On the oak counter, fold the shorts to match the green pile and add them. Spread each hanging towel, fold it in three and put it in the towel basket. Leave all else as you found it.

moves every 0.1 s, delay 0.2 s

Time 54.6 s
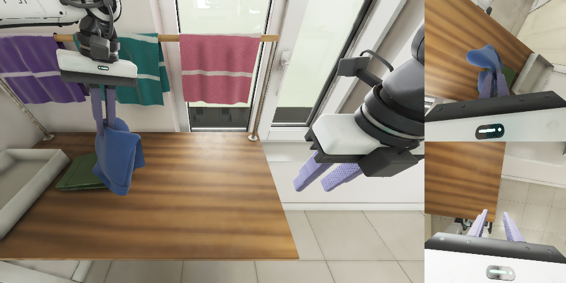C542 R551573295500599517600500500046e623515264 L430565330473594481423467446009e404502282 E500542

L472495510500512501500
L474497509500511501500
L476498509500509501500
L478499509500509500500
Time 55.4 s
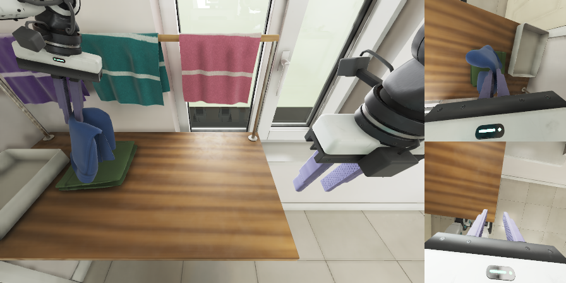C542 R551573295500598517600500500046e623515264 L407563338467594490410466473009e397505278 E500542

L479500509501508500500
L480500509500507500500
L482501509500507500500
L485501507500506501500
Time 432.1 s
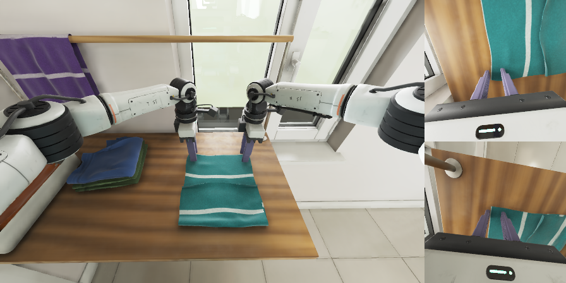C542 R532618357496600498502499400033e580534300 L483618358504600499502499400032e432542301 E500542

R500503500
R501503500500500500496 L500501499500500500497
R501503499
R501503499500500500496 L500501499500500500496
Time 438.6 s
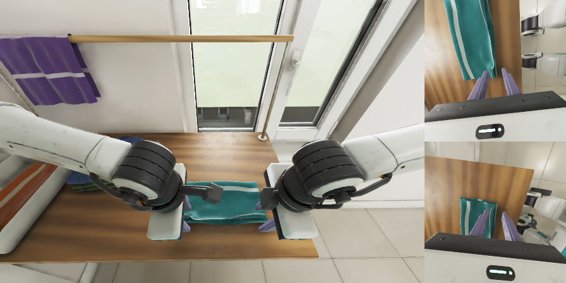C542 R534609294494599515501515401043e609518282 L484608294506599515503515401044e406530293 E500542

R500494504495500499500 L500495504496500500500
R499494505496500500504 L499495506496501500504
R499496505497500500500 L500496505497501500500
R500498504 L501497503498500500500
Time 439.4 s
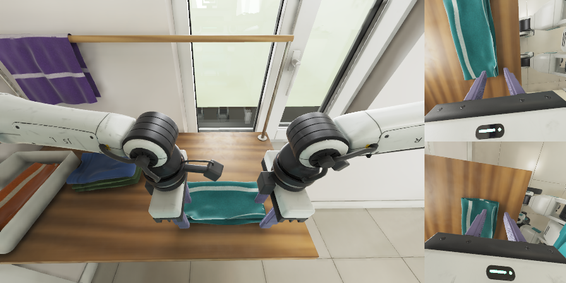C542 R533605296495600506502506400050e609517282 L484605296505600506502506400050e406529292 E500542

R500501500 L500501500
R500506502 L500506503
R500512505500500500497 L500512506500500500497
R499517506 L499517507
R499518506 L499518506
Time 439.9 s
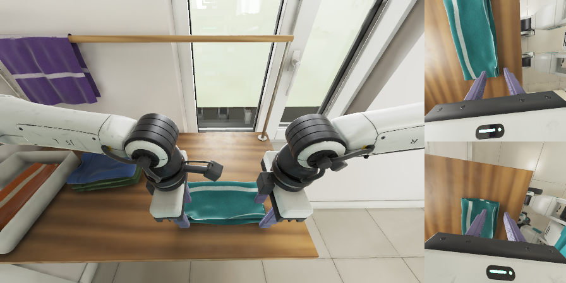C542 R533608297495600506501506400050e608519283 L484608298505600506502506400050e406531293 E500542

R500515503 L500515505
R500512501e500502502 L500512501
R500510500 L500510500
R500508500 L500508500
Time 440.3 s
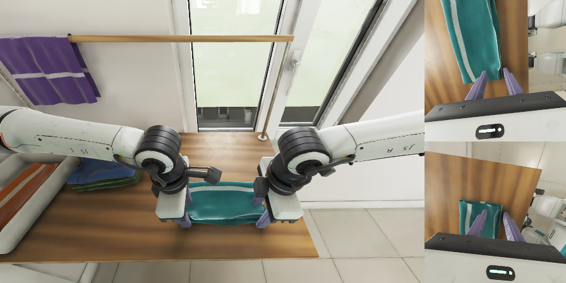C542 R533615299495600506501506400047e607522285 L484615299505600506502506400047e406535293 E500542

R500506500 L500506500
R500504500 L500504500
hold
hold
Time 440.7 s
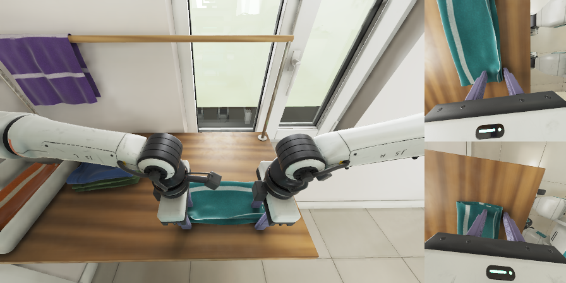C542 R533617299495600506502506400047e606523286 L484617300505600506502506400047e406536293 E500542

R500503500500500501496 L500502500500500500496
hold
hold
hold
R500503501500500500500
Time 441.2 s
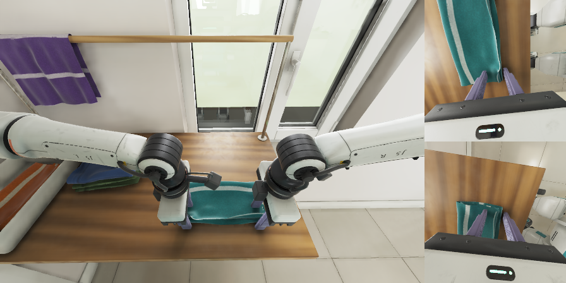C542 R533617299494600506502506400045e607523286 L484617300505600506502506400047e406536294 E500542

hold
R500503502500500500494 L500502501500500500494
R500503503501500500500 L500502502
R500503502501500500494 L500502502500500499494
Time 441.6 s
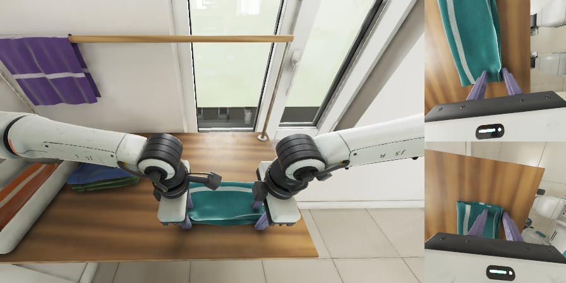C542 R533617299494600506502506400038e606523286 L484617300505600507502507400038e406536294 E500542

R500503503 L500502503
R500503503500500501495 L499502503501500500496
R500503504501500501500 L500502503
R500503503501500500495 L500502503501500500494
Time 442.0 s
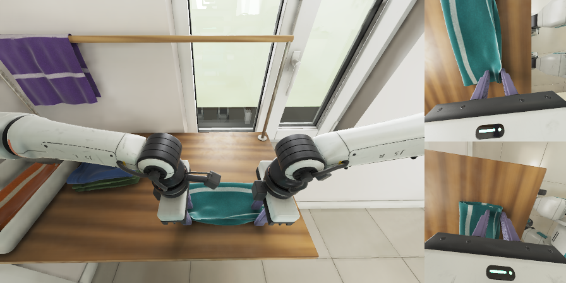C542 R533617300494600507502507400028e606523286 L484617301506600508502508400028e406536293 E500542

R500503503501500500500 L499502504
R501503503501500500494 L499502503501500500496
R501503503501500500500 L499502503
R501503503501500500494 L499502502501500501494
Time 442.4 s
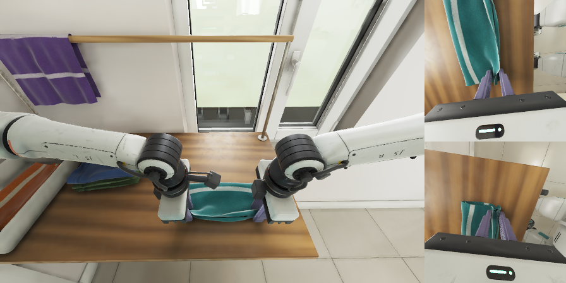C542 R533617301494599509502509400019e606523286 L484617302506599510502509400019e406536293 E500542

R501503503502500500500 L499502503502499500500
R501503503502501500493 L499503503502499500493
R501503503502501500493 L499503503503500500493
R502504502503500500500 L499503503504500501495
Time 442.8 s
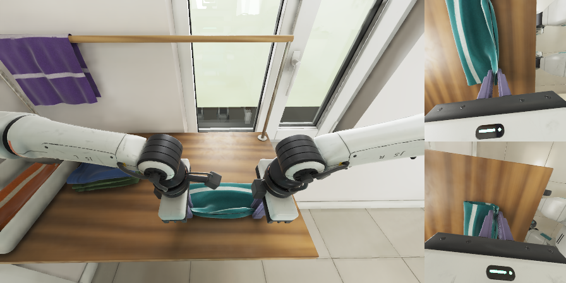C542 R533617302494599512502512401008e606523286 L484617303506599512503512401010e406536293 E500542

R502503502504500500500 L499503504504500501500
R502503503504500500500 L499503503503500500500e500496500
R502504502503501499500 L499503502502500500500e500498500
Le500502500
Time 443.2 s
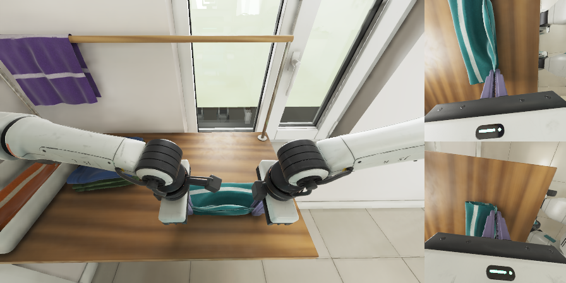C542 R533617303493598518502518402005e607523286 L484617304506598518502518402004e407535294 E500542

L498503501500499501490
hold
hold
L499503501500500500500
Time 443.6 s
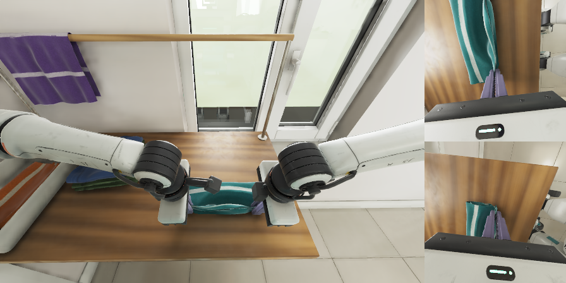C542 R533616303494598520501520402006e606522286 L484616304506598519503519402004e407534294 E500542

R502502502 L499502502
R501500503500500500500 L498499502
R501495503501500500500e500494499 L498495503501500501500
R501489503 L499489503502500501500
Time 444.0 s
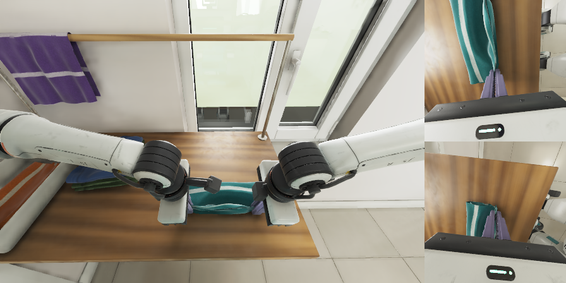C542 R533616304494598520501520402005e607523285 L484616304506598519502519402003e406534293 E500542

R500485504502500500495 L500485503502500500500
R500484504502500500500 L500484504502500500500
R500483504 L500483504
R501484504501500500500 L500483503502500500500
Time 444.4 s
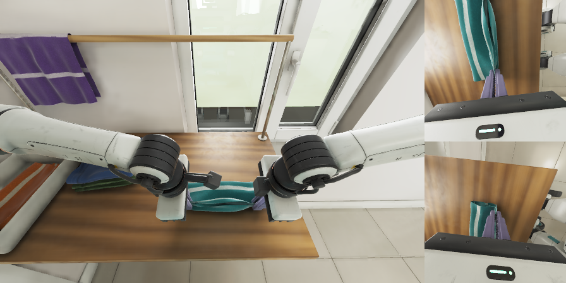C542 R533611305494597522501522402004e607519284 L484611306506597522502522402003e406531293 E500542

R500486504502500500500 L500486503
R500490502 L500491502
R500494501 L500495502
L500498501
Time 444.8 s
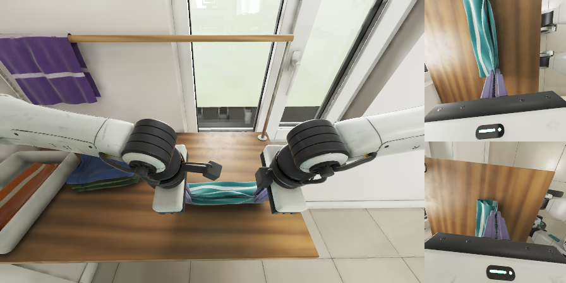C542 R533605307494597524501524403004e608517282 L484604307506597524502524403003e406528292 E500542

L500499500501500500500
hold
hold
hold
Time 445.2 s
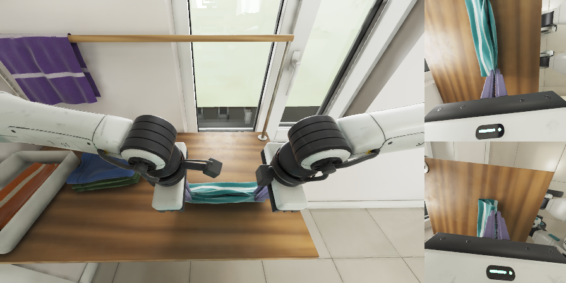C542 R533604307494597524501524403004e608516282 L484604307506597525502524403003e406527292 E500542

hold
R500494503501500500500 L500494502501500500500
R500486507502500500500 L500487505502500500500
R500478512503500499500e501486495 L499478508503500500500
R500473515504500499500 L499472510503500500500
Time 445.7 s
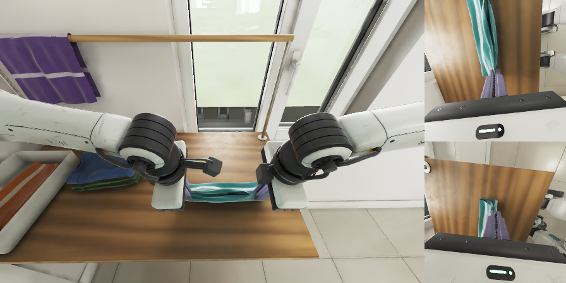C542 R533601308494597525501525403004e609515281 L484601308506596526502526403003e405526292 E500542

R500471517504500500500 L499471510503500500500
R501473518503500501500 L500474510503499500500
R502476519503498501500 L503477509503497501500
R503480521502496501500 L506479508503496502500e513483502
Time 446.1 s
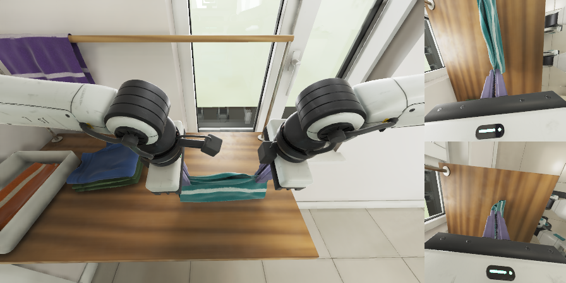C542 R533589316493595530501530405004e609510278 L483589313506595530503530405003e404520290 E500542

R506481524502493501500 L510481508502493502500
R509481527503490501500 L514481509502490501500
R512481529503488501500 L518481509503487501500
R513481530503486500500 L521481509503485501500
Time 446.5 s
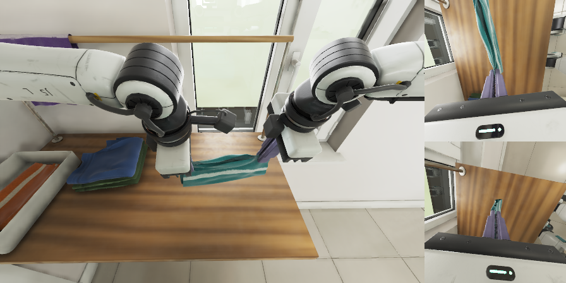C542 R536579328487594532513534407004e613511276 L489579317499594534515534407003e413514292 E500542

R514482530503485500500 L522482509503485500500
R514483530503484500500 L522483509503485500500
R514485528503484500500e503504498 L521485508503484500500
R513487526503485500500e501501499 L521487507503485500500
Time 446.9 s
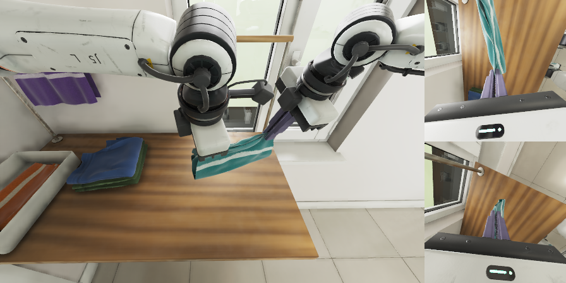C542 R542571341479593532534537414004e616514274 L499571321490593536536538415003e428508294 E500542

R512488523503487500500e500502501 L518488506503487500500
R510490519503489500500 L515491505502489500500
R507494513502492500500 L511494503501493500500
R504497508501495500500 L507496502501496500500
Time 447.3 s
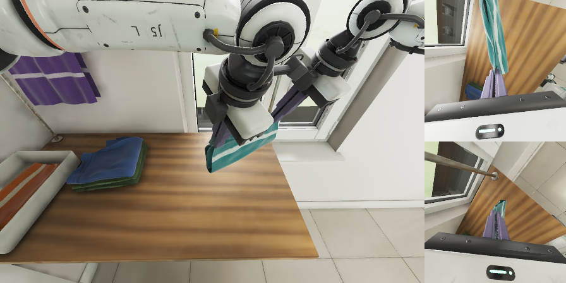C542 R547566350473591530548540422004e615515275 L505566323483591537551540424003e442504293 E500542

R502498504 L503498501
L500499501501499500500
L500500500
hold
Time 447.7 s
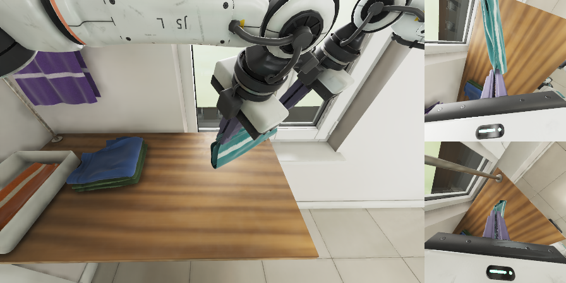C542 R548566352472591530551541424004e615515275 L507565324481591537554541426003e445504293 E500542

hold
hold
B500500503
B499500510
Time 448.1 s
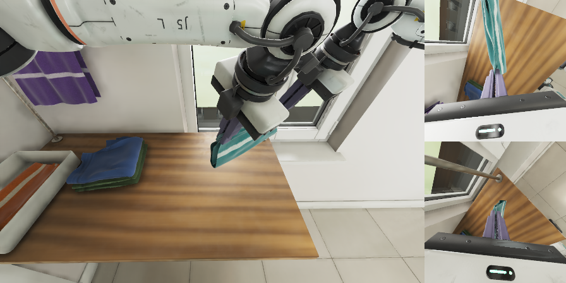C542 R548566352472591530551541424004e615515275 L508565324481591537554541426003e445504293 E500542

B497500519
B496500528
R499499500 L499500500 B496500537
R499500501 L498500500 B495500544
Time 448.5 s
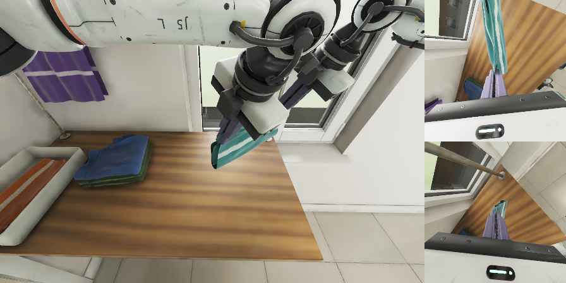C542 R548566352472591530551541424004e615515275 L507565324481591537554541426003e445504293 E500542

B494500551
L499500499499499500500 B493499558
B493499564
R500500500500499500500 L500500500500500500500 B493500569
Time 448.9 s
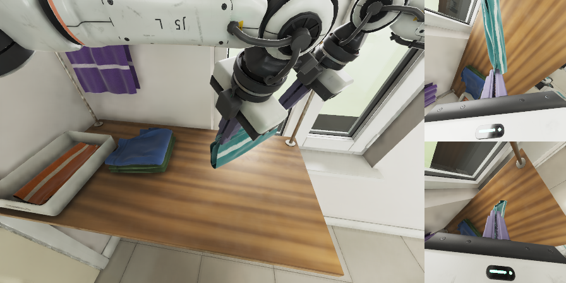C542 R547566352472591530551541424004e615515275 L507565324481591537554541426003e445504293 E500542

R499500500 B492500573
B491499576
B491499578
B491499579
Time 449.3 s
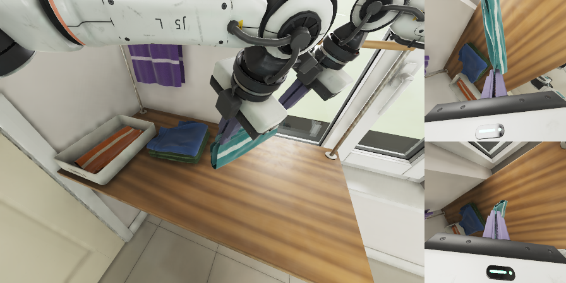C542 R547566352471591529552540425004e615515275 L507565323482591537554541426003e445504293 E500542

B491500578
B491500577
B491499576
B492499573
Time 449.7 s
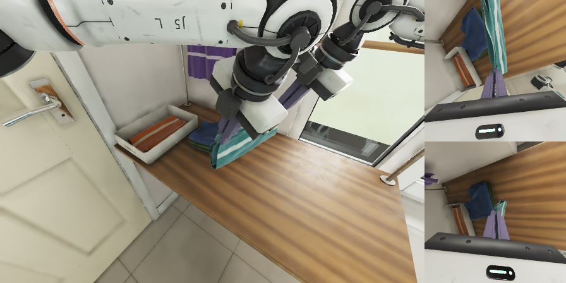C542 R547566352472591529552540425004e615515276 L507565323482591537554541426003e445504293 E500542

B492499569
B493500564
B493500558
B494500551
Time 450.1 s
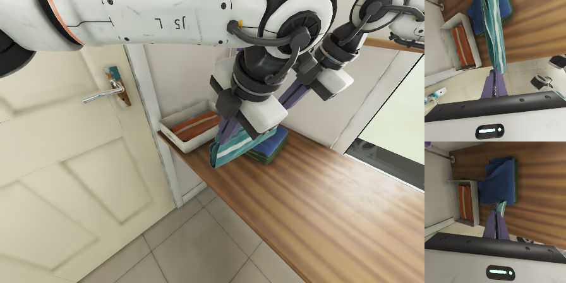C542 R547566352472591529552540425004e616515273 L507565324482591537554541426003e447504295 E500542

R501500500 B495500544
B496500537
R501500500 B497500529
L501500500 B498500519
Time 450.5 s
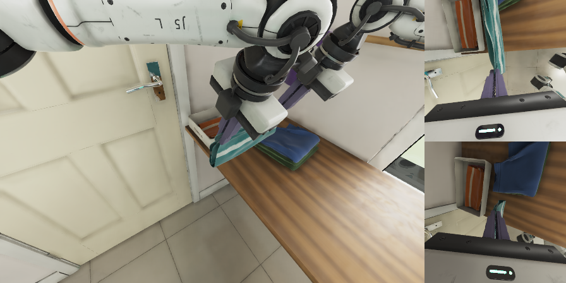C542 R547566352472591529552540425004e615515275 L507565323482591537554541426003e445504293 E500542

B499500510
R502500500 L501500500 B502500502
B513500496
B527499490
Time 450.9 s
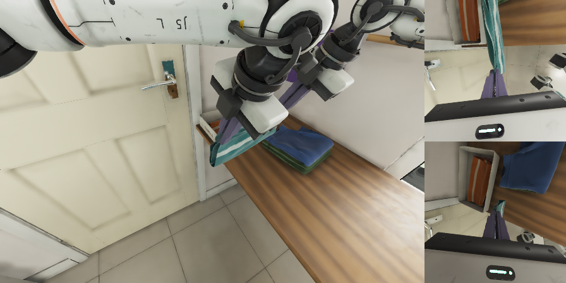C542 R548565352471591530552541425004e615515275 L507565324481591537554541426003e445504293 E500542

B541499486
B551499482
B556499481
B556499481
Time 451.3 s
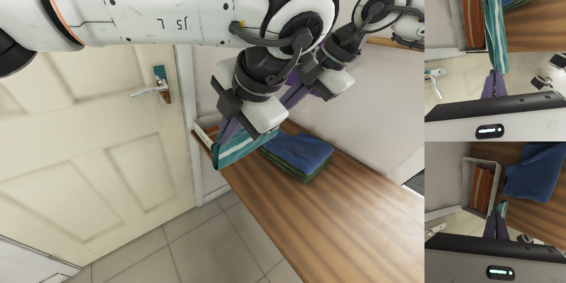C542 R548565352471591530552541425004e615515275 L507565324481591537554541426003e445504293 E500542

R500500500 B552499482
B543500484
B530500489
B516500494
